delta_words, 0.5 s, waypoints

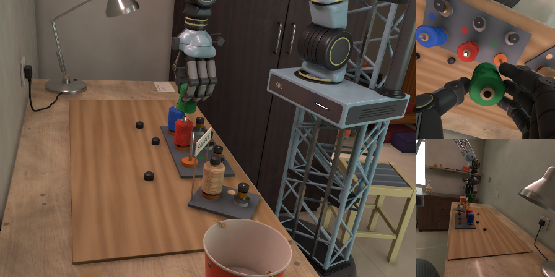R -13 393 1190, -1 100 0, 56 1 -83, 48, tips 0 -35 176, 30 29 178, 0 36 179, -30 29 177. Camera 623, 4 41 91, 99 -11 0

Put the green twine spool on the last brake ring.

R right 23 down 38 near 44 ccw 1 close 16t500509499i500497500m500490498r500499500
